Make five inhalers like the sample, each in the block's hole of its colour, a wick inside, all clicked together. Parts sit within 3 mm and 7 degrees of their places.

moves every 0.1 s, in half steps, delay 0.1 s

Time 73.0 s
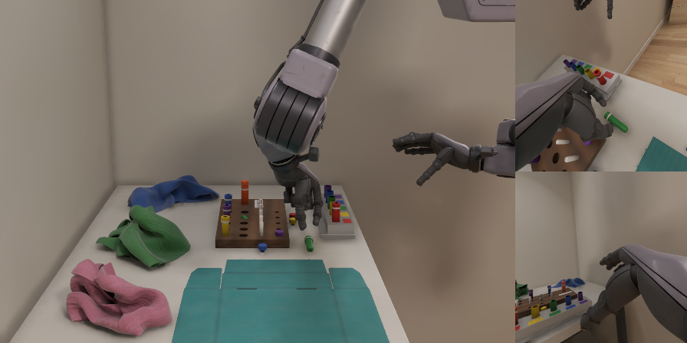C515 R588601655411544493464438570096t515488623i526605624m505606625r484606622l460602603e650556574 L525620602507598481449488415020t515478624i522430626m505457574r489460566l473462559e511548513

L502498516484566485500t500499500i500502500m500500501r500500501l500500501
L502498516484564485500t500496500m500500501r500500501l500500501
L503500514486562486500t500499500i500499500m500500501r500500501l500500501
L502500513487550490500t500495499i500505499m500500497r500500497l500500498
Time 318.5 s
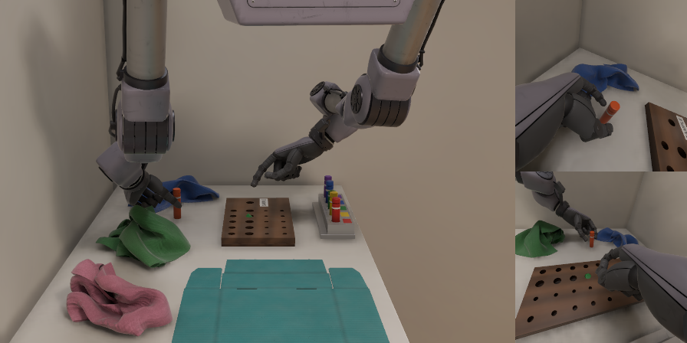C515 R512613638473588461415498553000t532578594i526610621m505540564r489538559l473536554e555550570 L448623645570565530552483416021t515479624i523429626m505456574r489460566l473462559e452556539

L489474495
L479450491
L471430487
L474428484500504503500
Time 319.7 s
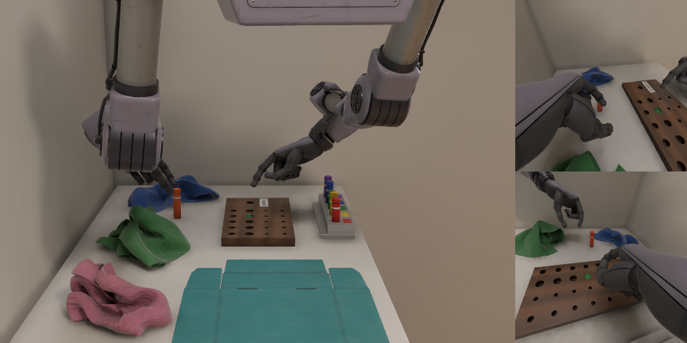C515 R511613638473588461415498553000t532578594i526610621m505540564r489538559l473536554e555550570 L450608626555584505507501400021t515479624i523429626m505456574r489460566l473462559e450560523

L529502432521570529500
L527502431526574528500
L526500434529574526500
L525500432532576524500
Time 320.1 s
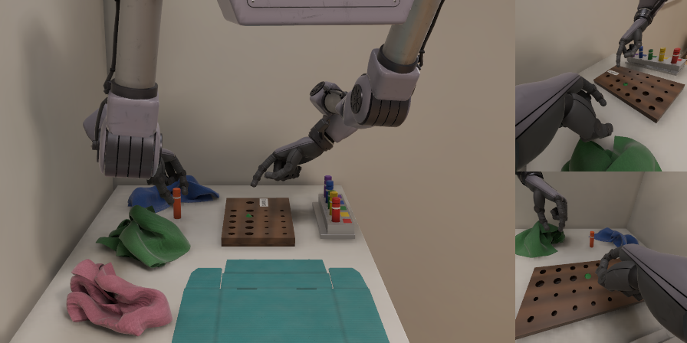C515 R511613638473588461415498553000t532578594i526610621m505540564r489538559l473536554e555550570 L455609612535594496458512410021t515479624i523429626m505456574r489460566l473462559e450561516

L525500435535576521500
L523498436536576519500
L523496439538574515500
L524496441541574512500
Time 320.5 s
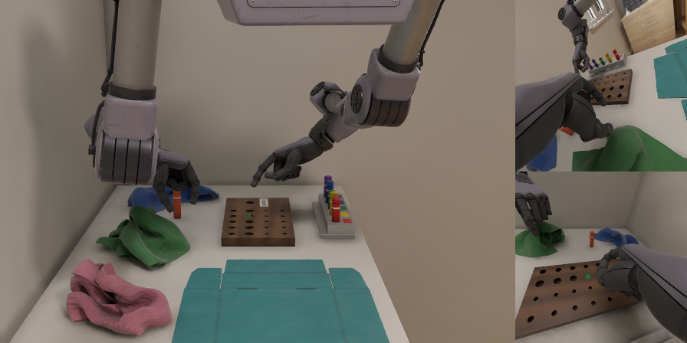C515 R511613638473588461415498553000t532578594i526610621m505540564r489538559l473536554e555550570 L459609599519598506416519449021t515479624i523429626m505456574r489460566l473462559e450561509

L522494445541572509500
L521492450539568506500
L520492453537564503500
L520492456537560500500
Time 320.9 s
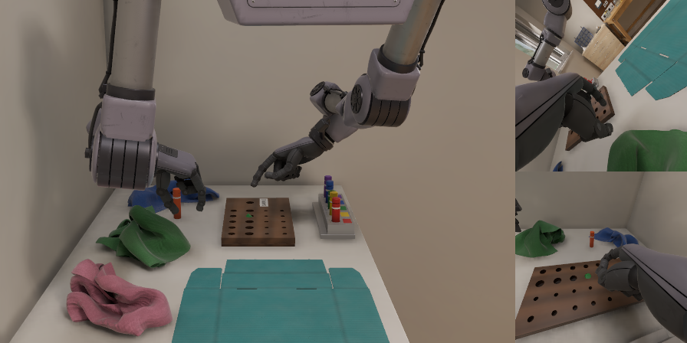C515 R511613638473588461415498553000t532578594i526610621m505540564r489538559l473536554e555550570 L464607588519595526402519503021t515479624i523429626m505456574r489460566l473462559e451561502

L519490459536556499500
L517490465532546499500
L511494477519528499500
hold
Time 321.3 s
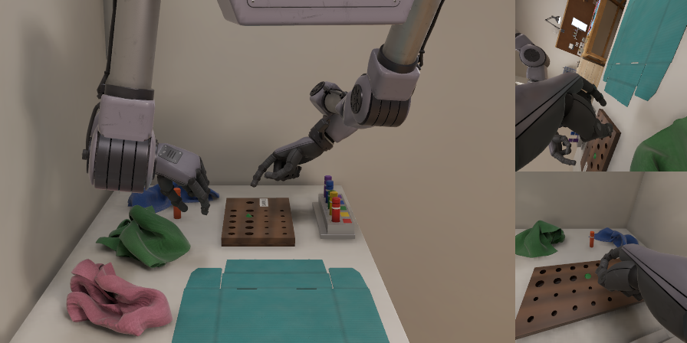C515 R511613638473588461415498553000t532578594i526610621m505540564r489538559l473536554e555550570 L469605580532586540411512544021t515479624i523429626m505456574r489460566l473462559e451561497

L500500500500502500500
hold
hold
Li500499500
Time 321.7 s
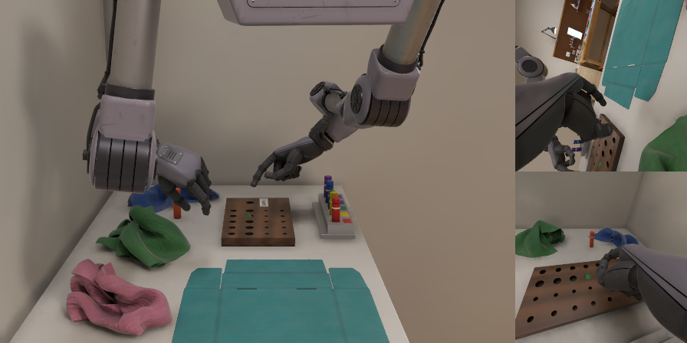C515 R511613638473588461415498553000t532578594i526610621m505540564r489538559l473536554e555550570 L469604579534585541414511549021t515479624i523429626m505456574r489460566l473462559e451561497

Lt515495500i501490501m500500507r500501501
Lt540474492i503465496m500490532r500500518l500501506
Lt550453477i506442482m500447550r499477546l499493528
Lt534440462i506446474m500403527r494426546l492457543
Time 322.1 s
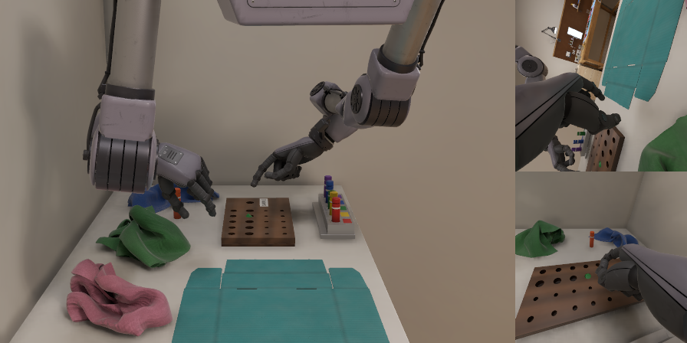C515 R511613638473588461415498553000t532578594i526610621m505540564r489538559l473536554e555550570 L469604579534585540414511549021t546464621i525404625m505452598r489461579l473463564e451561497

Lt499441458i504468478m500405492r491400511l484422521
Li502486487r493424484l485431499
Lt490487491i500496496m500490492r498476488l492463485
Lt497501502i500503503m500508506r500498498l498489492
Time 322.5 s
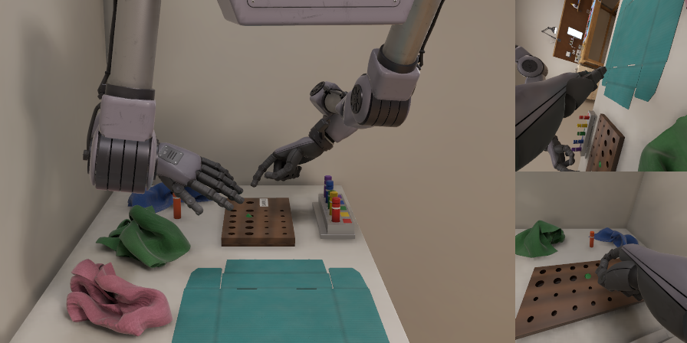C515 R511613638473588461415498553000t532578594i526610621m505540564r489538559l473536554e555550570 L469604579534585540414511549030t560399576i530358599m505349605r481361604l458387594e451561497

Lt497508510i498514513m500551521r503528515l501503503
Lt489513515i498520516m500595497r507577507l509542515
Lt479517514i498521515m500591455r508595466l516577493
Lt480513508m500552442r505564441l514569459
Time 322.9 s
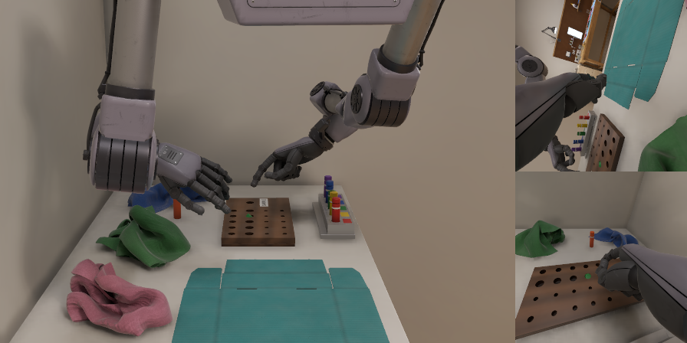C515 R511613638473588461415498553000t532578594i526610621m505540564r489538559l473536554e555550570 L469604579534585540414511549000t552409589i528375614m505432619r486422619l463411604e451561497

Lt486508503i499510505m500512464r501520453l506535455
Lt494505501i499507503m500501489l501506475
Lt497504501m500500494r500499494
Lm500499495r500499496l500499495 B501499500
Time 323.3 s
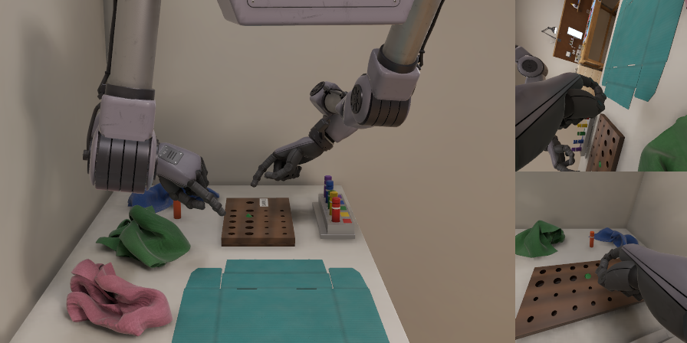C515 R511613638473588461415498553000t532578594i526610621m505540564r489538559l473536554e555550570 L469604579534585540414511549000t534420594i527389621m505461568r489463562l473465559e451561497

B507496500
B519488500
B534480500
B545473500
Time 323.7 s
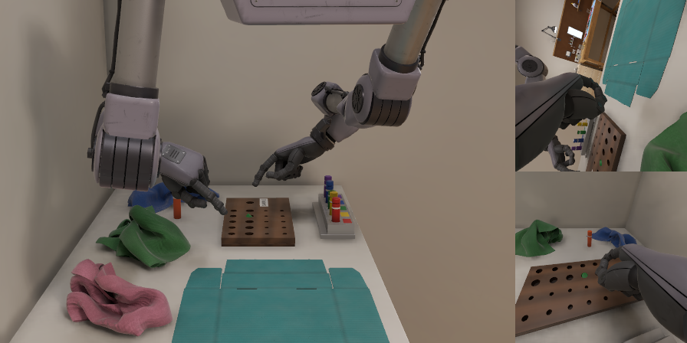C515 R513613643473588461415498553000t532578594i526610621m505540564r489538559l473536554e557551573 L471605583534585540414511549000t533422595i526390621m505460564r489462559l473464555e453561500

B550470500
B550470500
B544474500
B534480500
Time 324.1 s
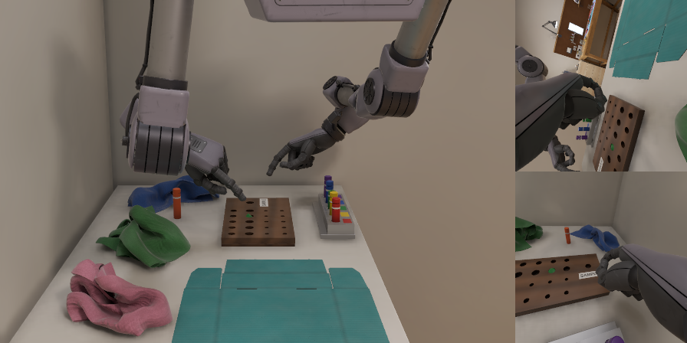C515 R522613665473588461415498553000t532578594i526610621m505540564r489538559l473536554e565550594 L480604606534585541414511549000t533422595i526390621m505460564r489462559l473464555e461561521

L498500497 B521487500
hold
hold
hold
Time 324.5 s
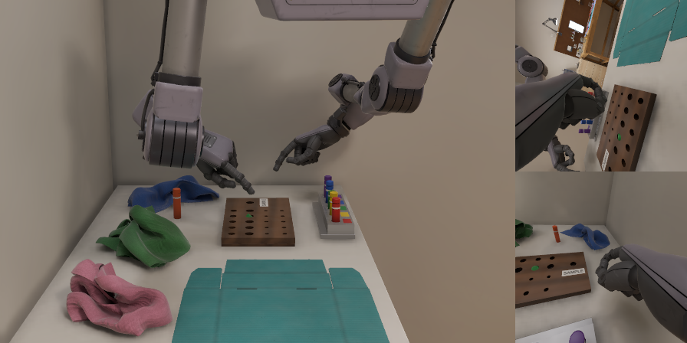C515 R525613674473588461415498553000t532578594i526610621m505540564r489538559l473536554e569550605 L483604614534585540414511549000t533422595i526390621m505460564r489462559l473464555e465561532

hold
hold
hold
R502508499 L516508488
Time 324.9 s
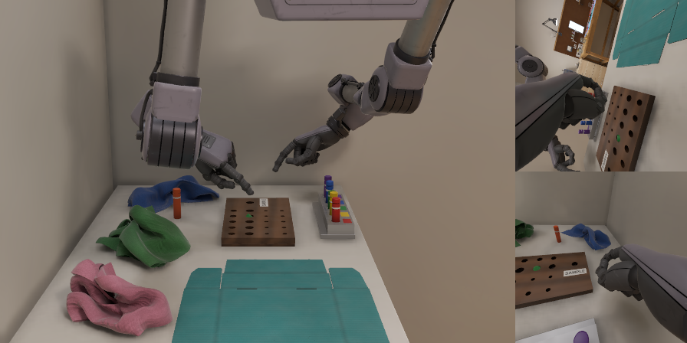C515 R525613673473588461415498553000t532578594i526610621m505540564r489538559l473536554e569550604 L482604613534585540414511549000t533422595i526390621m505460564r489462559l473464555e464561532

R503518498 L532518476500500503500
R506526495 L546530469
R504532495 L549538472500500503500
R503536493 L544544478501500504500
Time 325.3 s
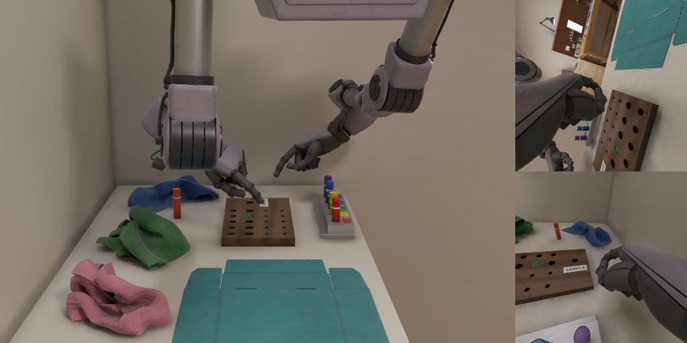C515 R525617673473588461415498553000t532578594i526610621m505540564r489538559l473536554e569550605 L489609609533585540413510549000t533422595i526390621m505460564r489462559l473464555e473561529

R504538492 L539550482499500506500
R503540490 L533552488
R501538492 L526552496500500503500
R501534492 L518550501
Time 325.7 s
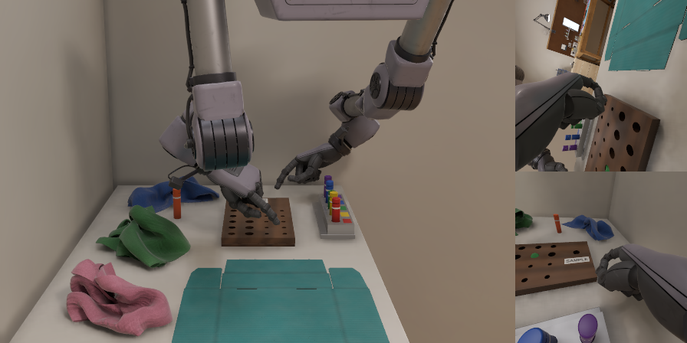C515 R526625671473588461415498553000t532578594i526610621m505540564r489538559l473536554e570549607 L497619606531586540413508549000t533422595i526390621m505460564r489462559l473464555e485560528

R503530493 L514544502500500503500
R503526493 L509538506
R501520494 L506532505
R500512497 L504520502
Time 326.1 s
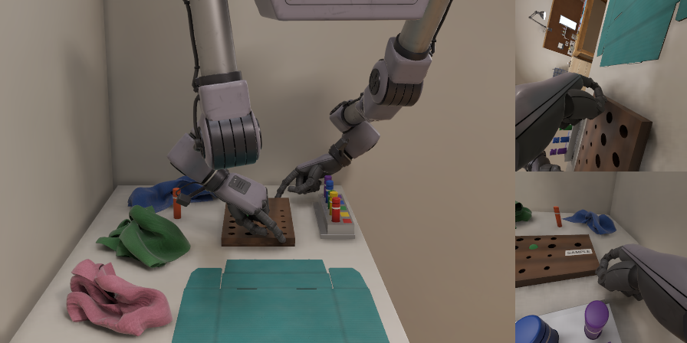C515 R526630669473588461415498553000t532578594i526610621m505540564r489538559l473536554e570548610 L499627606530587540413507549000t533422595i526390621m505460564r489462559l473464555e488560531

hold
hold
hold
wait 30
R499500496 L501500504501500504500
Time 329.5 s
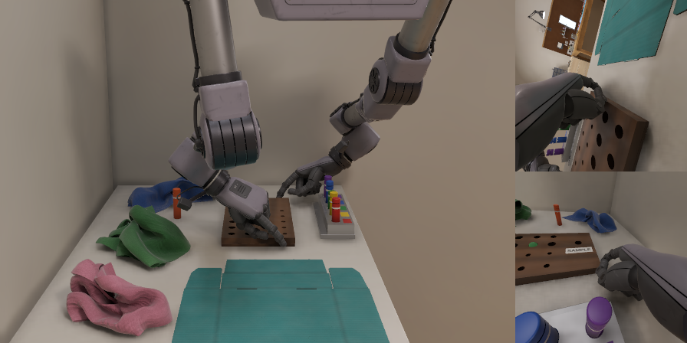C515 R526632669473588461415497553000t532578594i526610621m505540564r489538559l473536554e570547610 L500630606529587540413507549000t533422594i526390621m505460564r489462559l473464555e488560532

R500500493 L500498507500500507500
R501500492 L501498509t500500501
R501500494 L500498507
R499500496 Lt500500499
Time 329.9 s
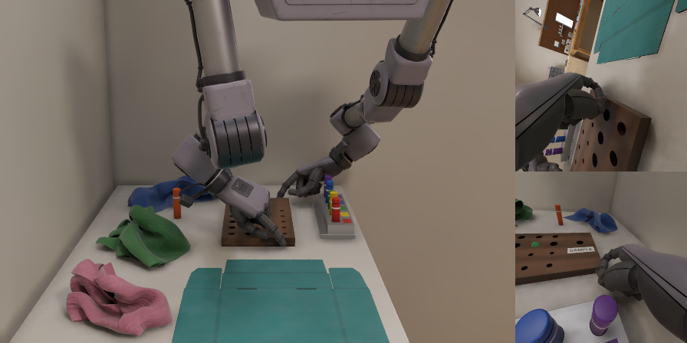C515 R526632668473588461415498553000t532578594i526610621m505540564r489538559l473536554e570548609 L500630608527588540413504549000t533422595i526390621m505460564r489462559l473464555e490560532

L501500504t500500499
R500500497 L501500504
hold
hold
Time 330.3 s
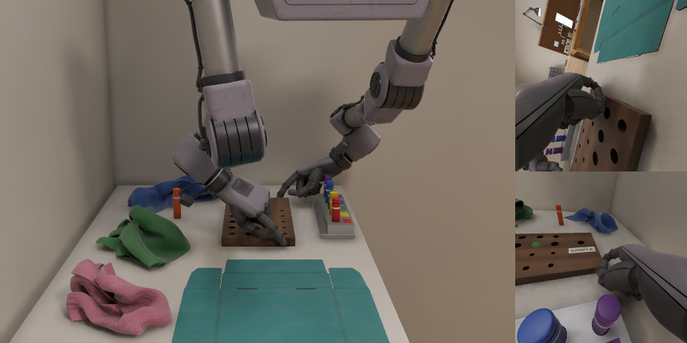C515 R526632667473588461415497553000t532578594i527611621m505540564r489538559l473536554e570549607 L500630608527588540413504549000t533422594i527388621m505460564r489462559l473464555e490560533

Li500502501
hold
Ri500498501 Li500503501
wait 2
R499500498i500497501 L500500503i500503501
R499500496 L499500506
R500500493 L499498508i500504501
R500502490i500497501 L499498508
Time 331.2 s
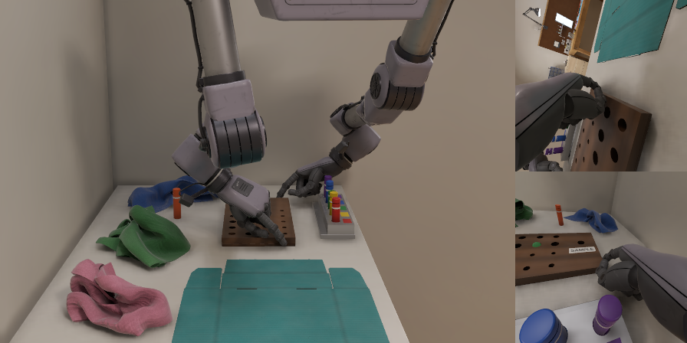C515 R526632667473588462415498553000t532578594i527611621m505540564r489538559l473536554e570549607 L500630609527588540413504550000t533422594i527388620m505460564r489462559l473464555e490560534

hold
Ri500495502 L500500507i499506502
Ri499494502
hold
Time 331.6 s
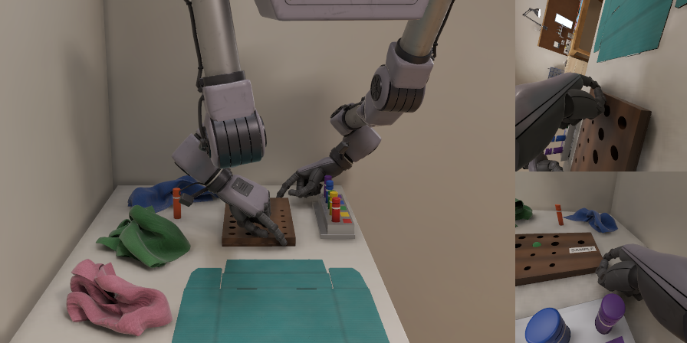C515 R526632667473588462416498554000t532578594i527613620m505540564r489538559l473536554e570550606 L500630609527588539413504550000t533422594i527387620m505460564r489462559l473464555e490560534

Ri499493502 Li499507503
hold
Ri499493502 Li499508503
Li499510504
Ri499493503
R499500491i499493503 L500498507i499511504
R499500488 L500498510i499512504
R499498488 L498494511i499512504
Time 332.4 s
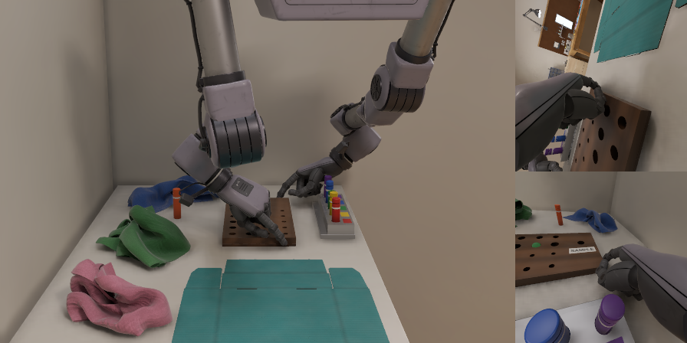C515 R526632667473588462416498554000t532578594i527611621m505540564r489538559l473536554e570550605 L500630609527588539414504550000t533422594i527387620m505460564r489462559l473464555e490560534

R497492490i499492503 L498488511i499513504
R497486490i499491503 L498484511503496498500
R497482490 L497480510502496496500i499514504
R497478490 L497478510501496494500i499514504
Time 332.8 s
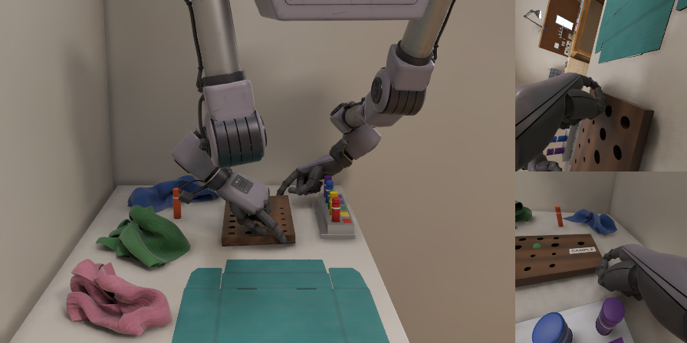C515 R526630667473589462416498555000t532578594i527612621m505540564r489538559l473536554e570551603 L500628609528588539414505551000t533422594i527387620m505460564r489462559l473464555e490560534

R496478491i499490503 L497478510501496492500i499515504
R496486491 L497484510
R497496490i499490503 Li499515505
Ri499490503
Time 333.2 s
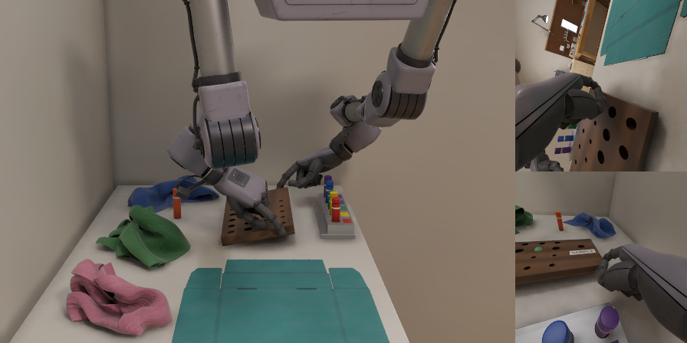C515 R526626667473589462416498555000t532578594i527611621m505540564r489538559l473536554e570553600 L499624609532586539414508551000t533422594i527389620m505460564r489462559l473464555e488560533

Ri499489503
hold
Li498516504
hold
Ri499490504
R497502490i499489504 L498496511i498516504
R497494490498494504500i499489504 L498490511500494497500
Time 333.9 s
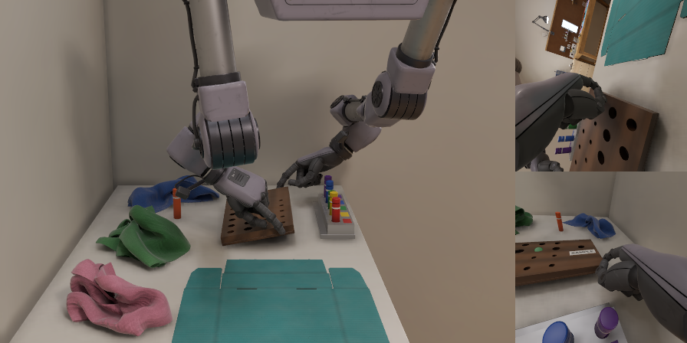C515 R526625667473589462416498555000t532578594i527611621m505540564r489538559l473536554e570553600 L499624609532586539415509551000t533422594i526390621m505460564r489462559l473464555e488560533

R497486490500494507500 L497482510501494492500
R497478490500494510500 L497474510502494489500
R497472490499494513500 L497468510502496486500
R500466490499494513500i499489503 L501464512501496484500
